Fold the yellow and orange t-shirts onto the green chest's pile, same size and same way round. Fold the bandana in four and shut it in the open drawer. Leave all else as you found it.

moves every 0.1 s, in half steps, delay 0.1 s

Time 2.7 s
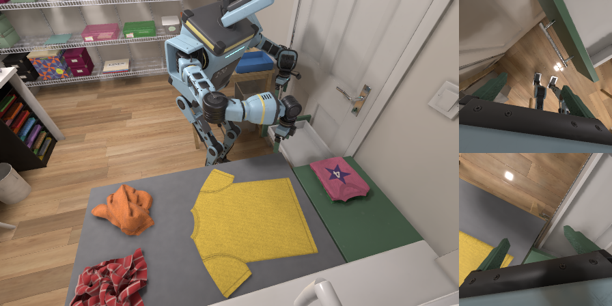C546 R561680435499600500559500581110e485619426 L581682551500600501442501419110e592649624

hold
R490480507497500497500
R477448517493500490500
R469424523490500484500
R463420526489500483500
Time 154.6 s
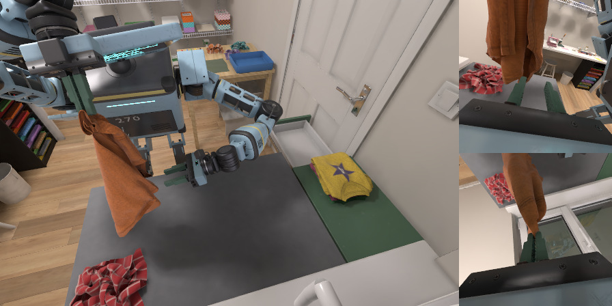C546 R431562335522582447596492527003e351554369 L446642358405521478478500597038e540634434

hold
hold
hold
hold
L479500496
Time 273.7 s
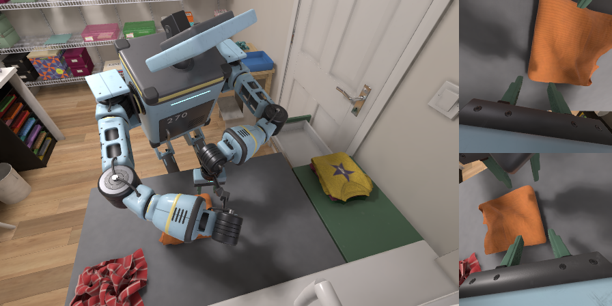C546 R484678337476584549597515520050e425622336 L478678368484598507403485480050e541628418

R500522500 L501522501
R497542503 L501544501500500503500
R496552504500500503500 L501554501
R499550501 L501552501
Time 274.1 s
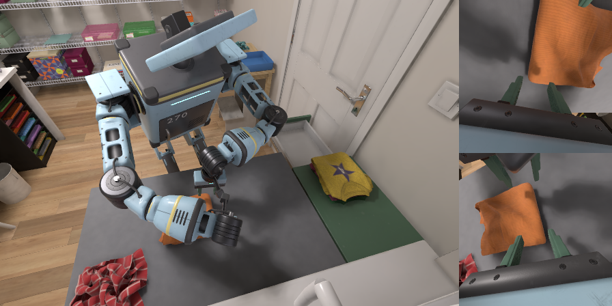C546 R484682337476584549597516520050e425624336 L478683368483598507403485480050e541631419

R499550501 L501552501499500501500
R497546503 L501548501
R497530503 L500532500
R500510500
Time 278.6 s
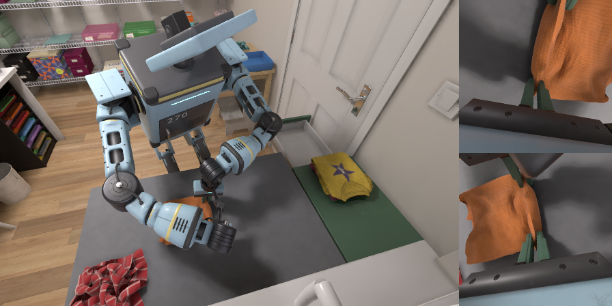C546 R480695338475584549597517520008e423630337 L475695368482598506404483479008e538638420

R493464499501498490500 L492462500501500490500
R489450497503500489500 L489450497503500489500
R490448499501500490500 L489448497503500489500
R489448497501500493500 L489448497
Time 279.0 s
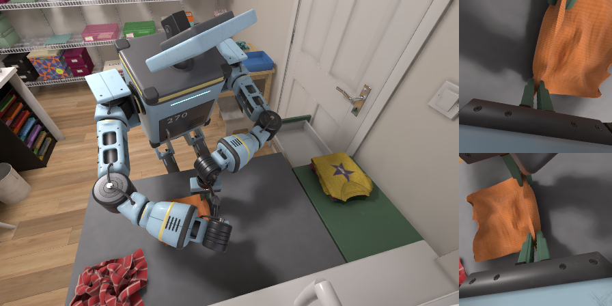C546 R479689338480585549597511521007e418628335 L474689368487599507403489479008e536634417

R486450497503500494500 L486450497501500496500
R482452496501500496500 L483452497501500496500
R479452496501500496500 L479454496501500496500
R479452496501500496500 L479454496501500496500e480464483
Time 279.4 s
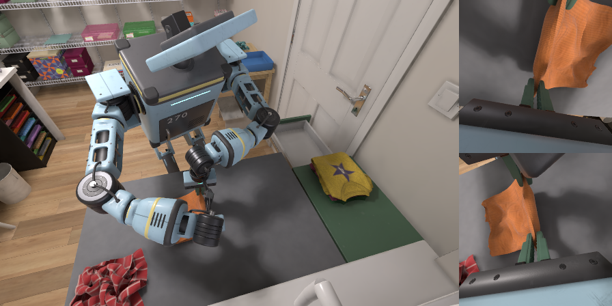C546 R476678337484585550598506521007e411623332 L471678367491599508402493479008e533628414

R480452494 L480452497501500496500e477466483
R483452497500500497500 L483452494501500496500e482466487
R484452499501500496500 L484452496501500496500e479470487
R486450497 L486450497e486468492
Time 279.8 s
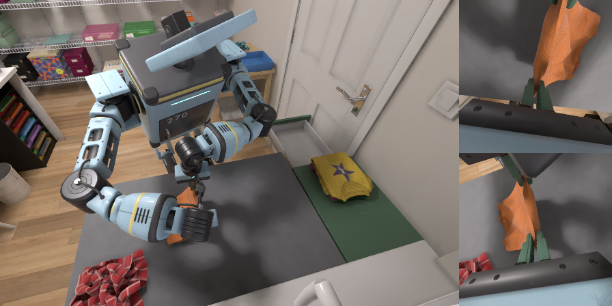C546 R471667336486585550598504521007e405619331 L466668366494599509402496479008e528621410

R487450499 L487450499e489460492
R490450499e489464497 L492450497e493450493
R490448499e489456497 L492450497e493452496
R493446499e493460499 L493448499e492452497
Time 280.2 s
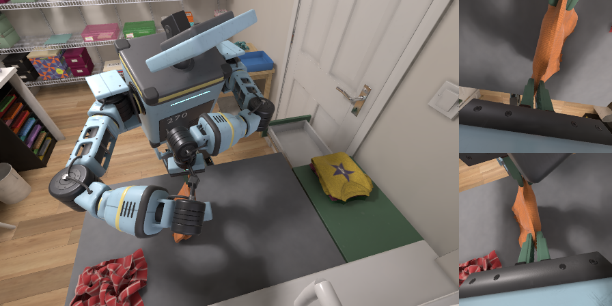C546 R469657336487585551598502521007e402613330 L464657366496599510402498479008e525612408

R494450500e494462500 L496448499499502499500e494448500
R500450500501504499500e496460501 L503450500499504499500e497452500
R507450499501508499500e499466501 L508452500501506499500e499454504
R511452497500508497500 L518452498501508499500e506448508
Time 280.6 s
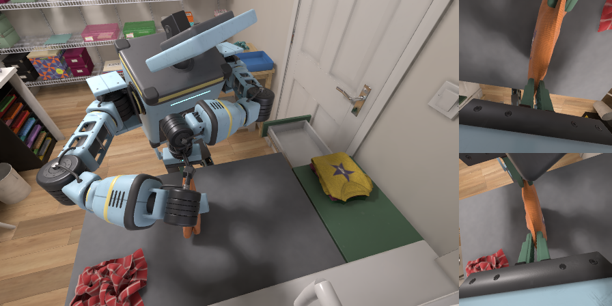C546 R468645335488585551598502520007e401604330 L463646365496600509402498480008e524602408

R516456499500508497500 L525454497501510499500e510456510
R520458497501510499500 L533458496500510497500
R523462497501510499500 L537464497500510497500e516458515
R530472496500514497500 L549474496500514497500
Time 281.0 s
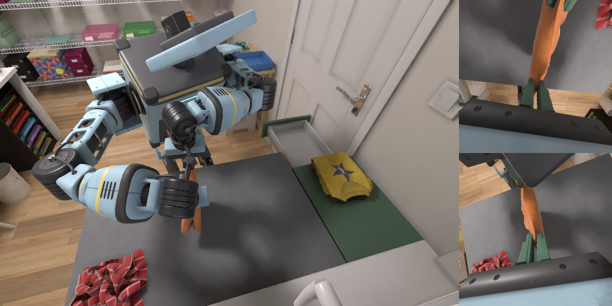C546 R471636335493585552599500513007e402600330 L468636365498600510401499487008e526593410

R537484494500520497500 L562482494500520497500
R541488493499524496500 L569488490500524497500
R544490493499526496500 L569490487499526496500
R542490494499526496500 L568492488500526494500e527474521
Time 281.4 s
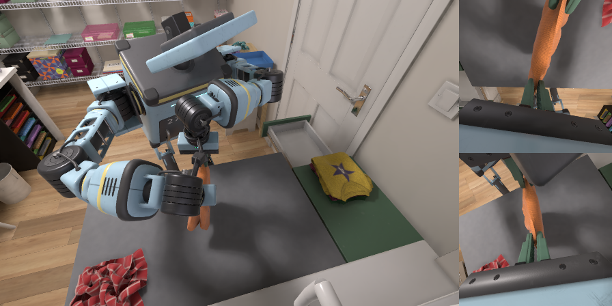C546 R478631334502585552600498500007e406598331 L480631364501600510400501500008e532589413

R540492494500522494500 L564492490499522496500e526472520
R524496496500514497500 L540494494500514497500e516486513
hold
hold
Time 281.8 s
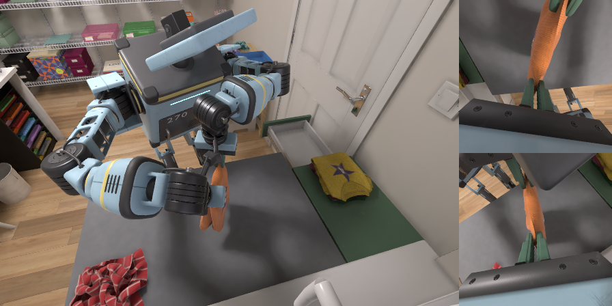C546 R486629333512585551599496484007e408597331 L493630362505599509401504516008e537585417

hold
hold
hold
R500500500
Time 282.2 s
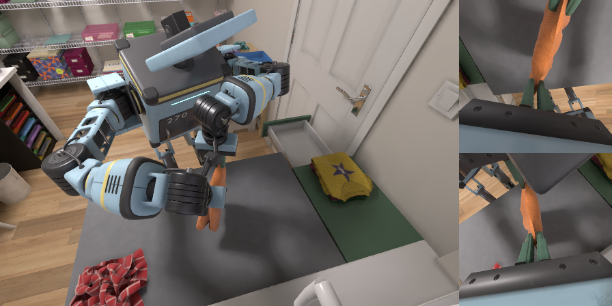C546 R486630332512586550599496484007e408597331 L493630362506599509401504516008e537585417

R506498500501504499500 L510498499500502500500
R523492497500512497500 L535492496499512499500
R540488494500520497500 L559490491497520497500
R547490496500524497500 L569490487497524497500
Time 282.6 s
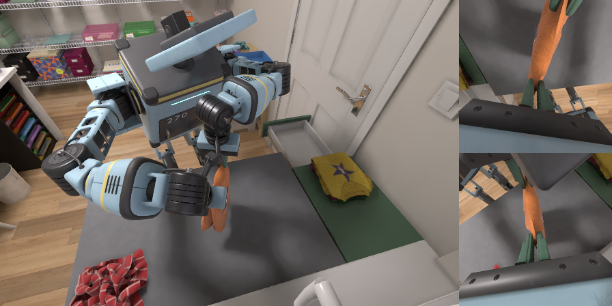C546 R488629332515585550598495480007e409597331 L496629361506599508402505520008e538585418

R545494497500526494500 L569494487499524496500
R544496496500526494500 L568496486499524496500
R544496496497524494500 L566496484499524496500e520498514
R547496496497524494500 L569496484497524494500e521494518
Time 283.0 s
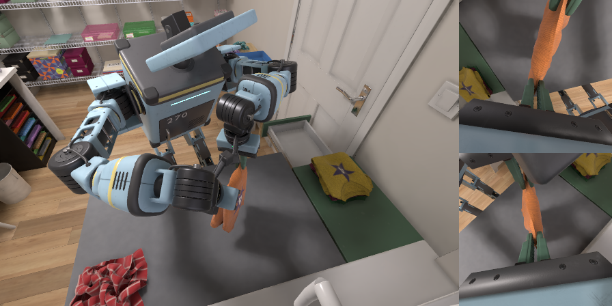C546 R498627331526585546592492463007e412596332 L511628359510599505407507537008e544585421

R547496496496524493500 L568496483496524493500
R547498496494524494500 L566498481493524493500
R547500496494524494500 L565500480494524494500
R548498497496524493500 L566498481494522494500
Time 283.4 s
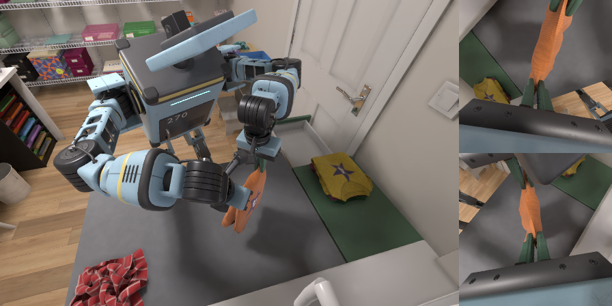C546 R509627330538585537583487446007e416595333 L527627355515599499417513554008e549585425

R549498498496524493500 L566496481496522493500
R549498498496524493500e517488506 L568496480494524492500
R549496498496522493500 L566498478493524493500
R549496498494522494500 L565498480494524494500
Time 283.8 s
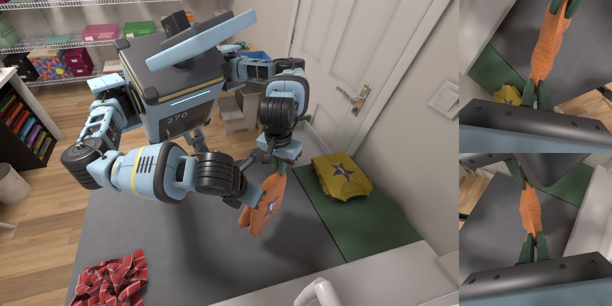C546 R518627330546584528573482434007e419594334 L540626351519598494427518565008e552586427

R551498500494524494500 L566500481494524494500
R551498503496524493500 L566498481494524494500
R551498503496524493500 L566498481494524494500e511500511
R552498504494526494500 L565496483493524493500
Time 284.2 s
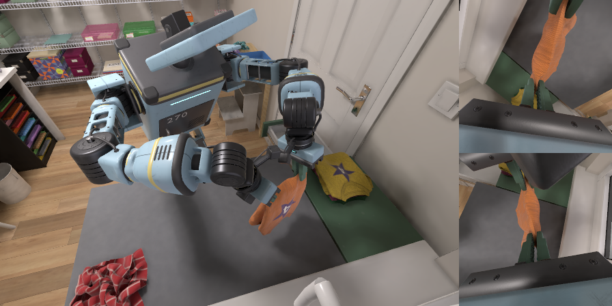C546 R530626330555583515558476422007e426591337 L556626347521597486442524578008e555587430

R552500507490526496500 L565496483491526494500
R554498508490526496500 L566498484490526496500
R555498510492526497500 L565498486490526496500
R557498511492528497500 L565498486490526496500
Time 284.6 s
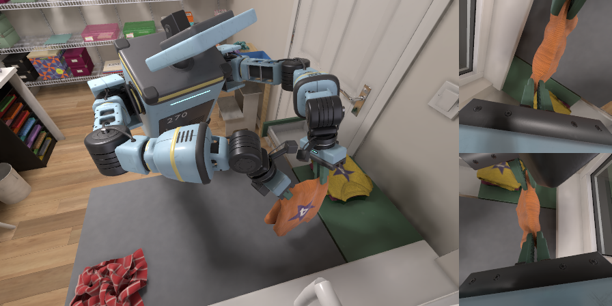C546 R540626331558581501544470415007e432588340 L568626344521595477456530585008e558588432

R558500515490528496500 L565498486490528496500
R558500515490528496500 L565498486490528496500
R559498517492526497500e558482552 L566496487490526496500
R559500519492526497500 L565498488492526497500
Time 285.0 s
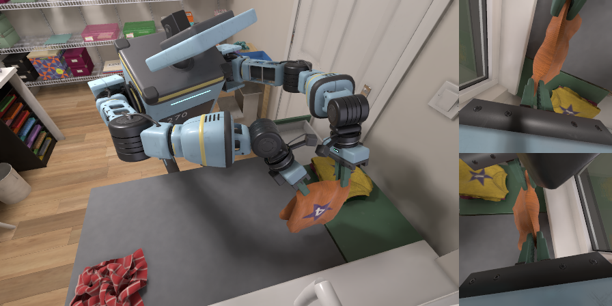C546 R554625334558579481523462410007e447584351 L584625340517592466477538590008e560592433

R552498518493524496500 L557498491492524497500
R530498510494514497500 L532498493494514497500
hold
hold
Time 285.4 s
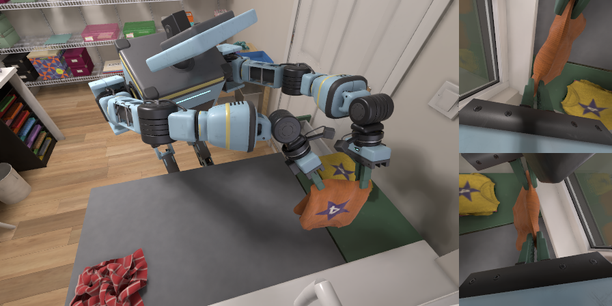C546 R563625337556577471510458410007e455584359 L594625339513590459489542590008e558593431

hold
hold
hold
hold
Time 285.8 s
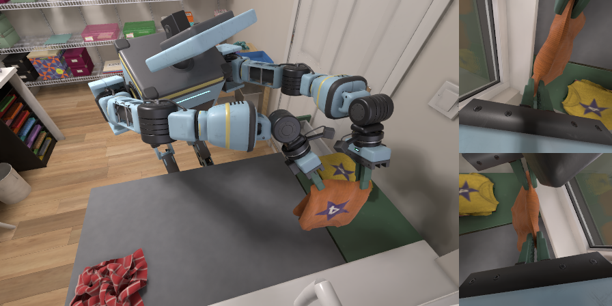C546 R563625337556577470510458410007e455583358 L594625339514590459489542590008e558593431

hold
hold
hold
hold
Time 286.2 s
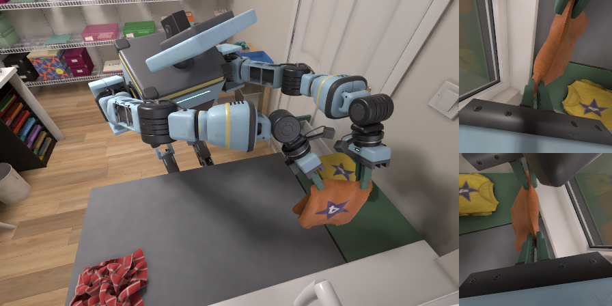C546 R563625337556577470510458410007e455583358 L594625339514590459489542590008e558593431

hold
hold
hold
hold
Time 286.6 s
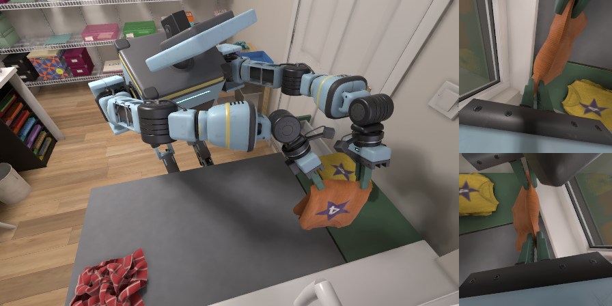C546 R563625337556577470510458410007e455583358 L594625339514590459489542590008e558593431

hold
hold
hold
hold
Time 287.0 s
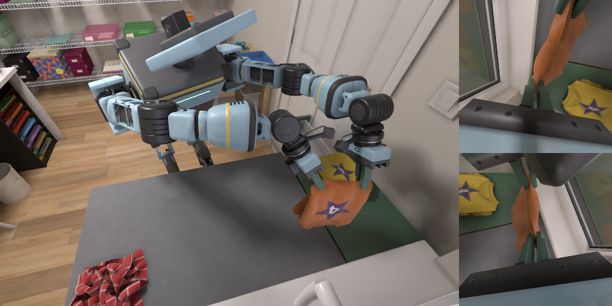C546 R563625337556577470510458410007e455583358 L594625339514590459489542590008e558593431

hold
hold
hold
hold
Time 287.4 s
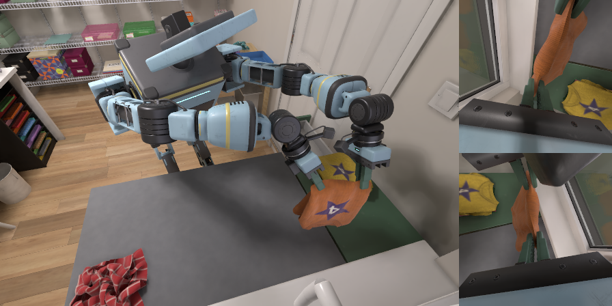C546 R563625337556577470510458410007e455583358 L594625339514590459489542590008e558593431

hold
hold
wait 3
B503505502
B507512506
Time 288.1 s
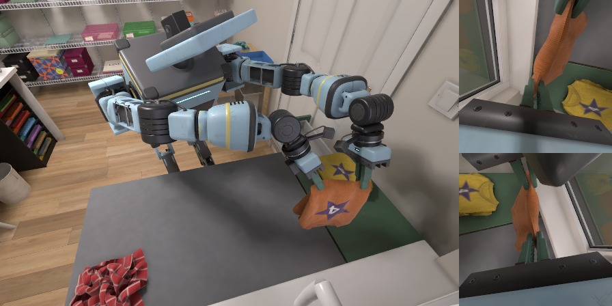C546 R563625337556577470510458410007e455583358 L594625339514590459489542590008e558593431

B510520510
B513526512
B515531514
B517533515
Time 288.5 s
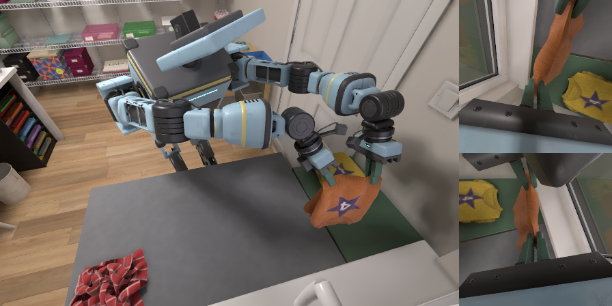C546 R574625341557577472513458410007e466583360 L605625344515590460487542590008e568593435

B518534516
B517533515
B516531514
B513526512
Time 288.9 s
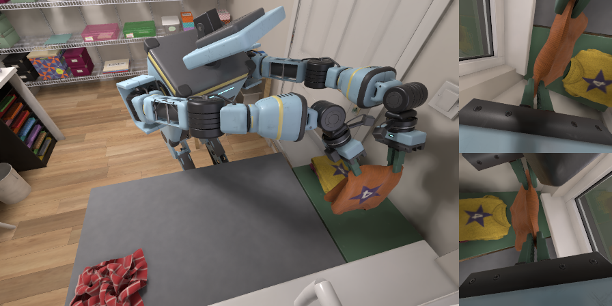C546 R596625350558577474517458411007e487583364 L627625355517590461483542589008e585593444

B510521510
B507514507
B504507504
hold
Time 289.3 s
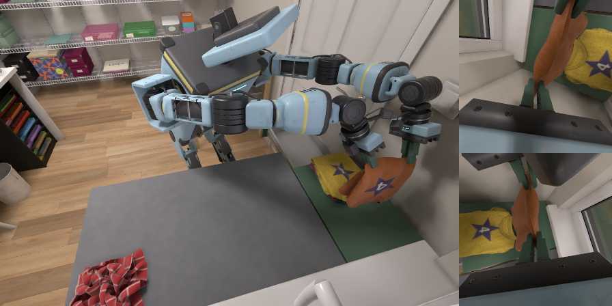C546 R611625358559577476520458412007e501583368 L641626363518590461480542588008e596593451

hold
hold
hold
hold
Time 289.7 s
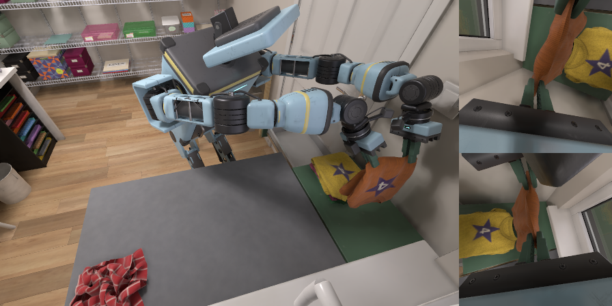C546 R610625357559577476519458412007e501583368 L641625363518590461480542588008e596593450

hold
R500500500
hold
hold
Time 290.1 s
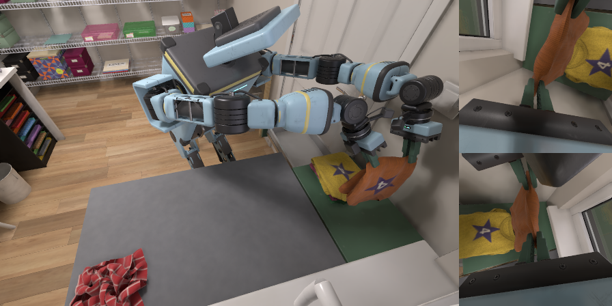C546 R611625357559577476519458412007e501583368 L641625363518590461480542588008e596593451

hold
hold
hold
hold
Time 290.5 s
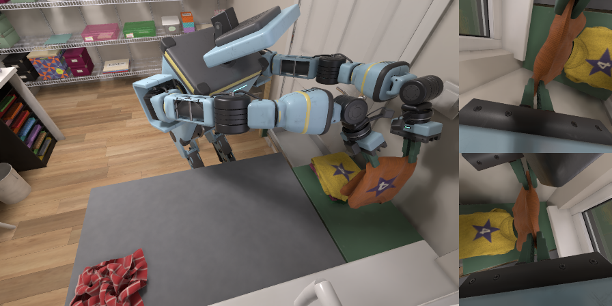C546 R611625358559577476520458412007e501584368 L641625363518590461480542588008e596593451

hold
hold
R501516499 L501516499
R504532499 L503530497
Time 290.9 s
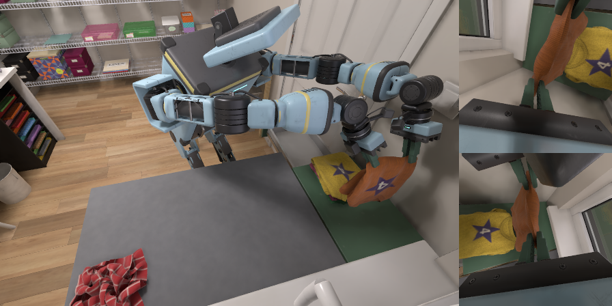C546 R611625358559577476520458412007e501584368 L641625363518590461480542588008e596593451

R504540499 L504538499
R504538501 L501536501
R501538504500502500500 L501538504500502500500
R500538508 L500538506
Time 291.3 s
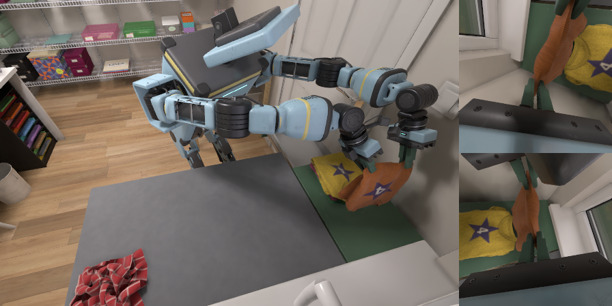C546 R612633357559577476519458412007e502587367 L642632363518590461480542588008e598597452

R500534514 L501534513
R500530520 L500530520
R497518528499498496500 L497518528497498497500
R493508535497496494500 L493508535497496494500
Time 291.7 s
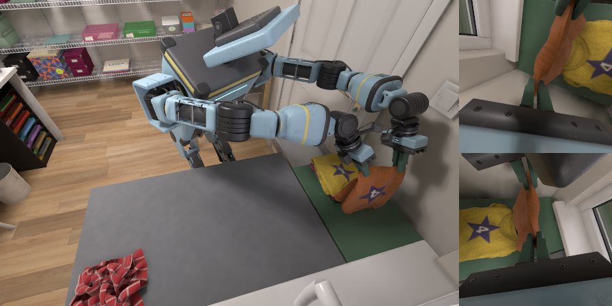C546 R612640360559577476519458411007e503590367 L642640365518590461481542589008e602601456

R492504537497496494500 L490506538497498494500
R492506537497498497500 L490508538497498497500e526500554
R492508537497498497500 L492510537497498497500e521498552
R492508537497498497500 L492508537497498497500
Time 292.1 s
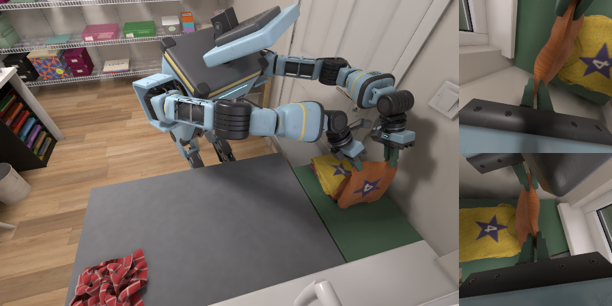C546 R610642368562574476519455413007e501587366 L640642373522589460480545587008e608602469

R493508535499498496500 L493510535497498497500
R492512534497498497500 L493514535497498497500
R493514535497498497500 L493514535497498497500
R493514535497498497500 L493514535499498496500
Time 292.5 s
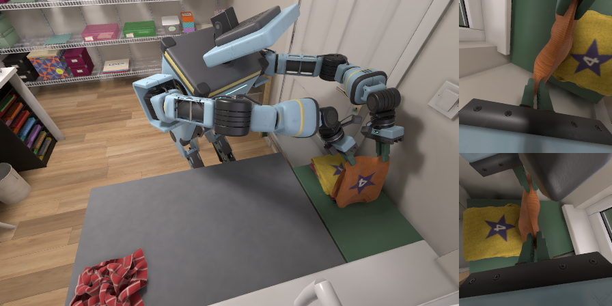C546 R608644376564572475520453414007e501585368 L638644381526587458480548586008e612604481

R493514535499498496500e504492510 L492514534
R492514534499498496500 L492514534497498497500
R492516534497498497500 L495516534497498497500
R495516534497498497500 L495518534497498497500
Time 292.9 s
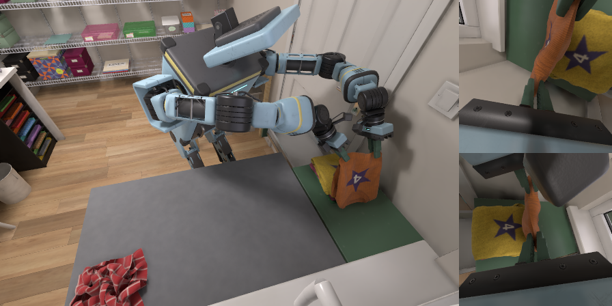C546 R607647383567570475520451415007e502584369 L637647388528586457480549585008e614605488

R493518533497498497500 L493520533497498497500
R493518530497498497500 L493518530
R496510518 L496510518499498499500
hold
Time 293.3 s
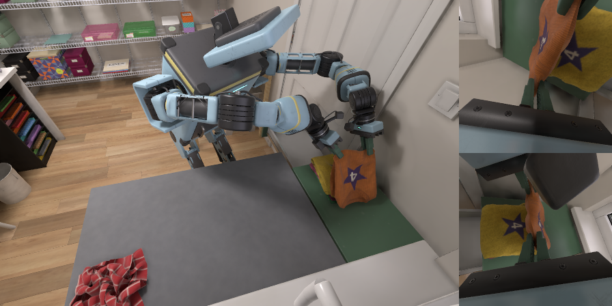C546 R605651391569568475520449416007e504585371 L635651395531584456480551583008e615607497

R500500500
hold
hold
hold
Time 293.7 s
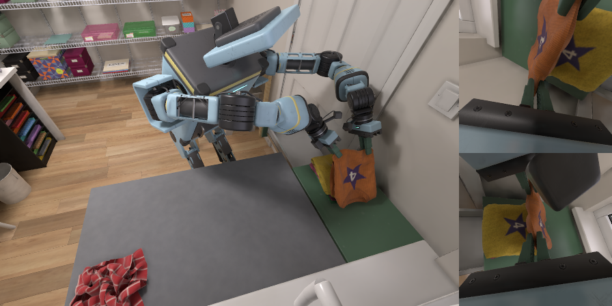C546 R605651391569568475520449416007e504585371 L635651396531584456479551583008e615607497

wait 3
R496508513497498497500 L497508514500500497500
R493518527497498494500 L493516527e500500528
R492522534497498494500 L493522533497498497500e500502534
R495522531497498497500 L495520531497496497500
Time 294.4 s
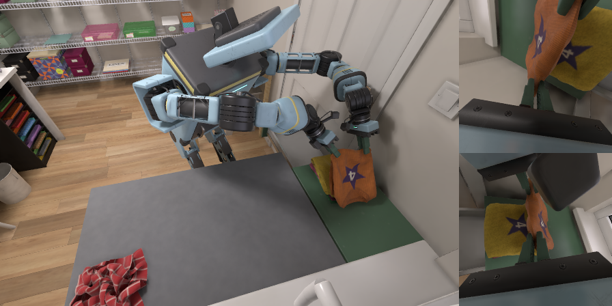C546 R604653393570567475520448417007e505586372 L634653398532584456480552583008e615608499

R493526530497498497500 L495526531497498497500
R494520528499498496500e511524506 L494522528497498497500
R493524530497498497500e508536497 L493526530497498497500
R494524528497498497500 L493526527497498497500
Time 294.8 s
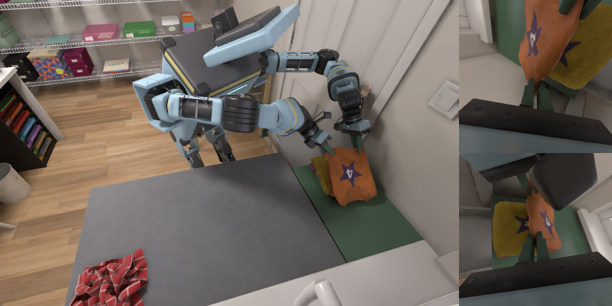C546 R603658400572564474520445419007e507589373 L633658405535582455479554582008e615609506

R496526527497498497500 L494524525497498497500
R494530525497498497500 L494530528497498497500
R496528524496498496500e509532506 L494528525
R494530523e508544503 L494528523496498499500
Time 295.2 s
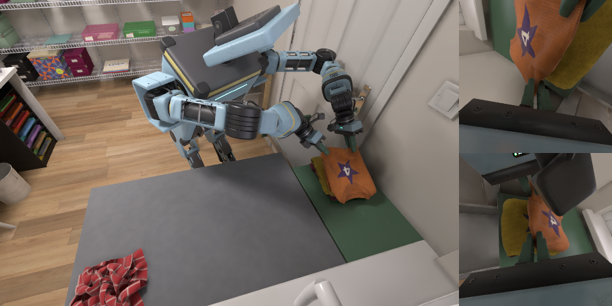C546 R602664406574562474520443420007e509595375 L632663411538580453480556580008e614612513

R494530520496500499500e509542506 L496530521496500499500
R496530518494500500500e507542507 L499530518496500499500
R499534516493500499500e507544510 L497536517494500500500
R499532510494500497500e506538508 L497534511493500499500
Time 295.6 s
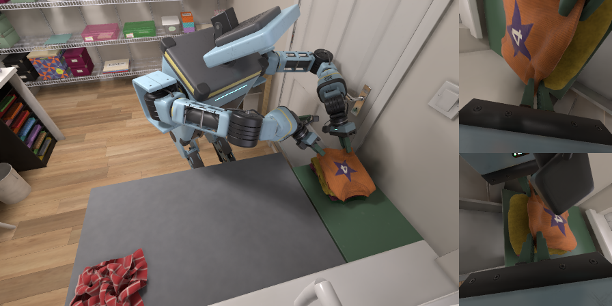C546 R601671410574561472520440422007e511604376 L631670415539578452480559578008e613614518

R499522507496500499500e504522507 L497522506
hold
L500498500
hold
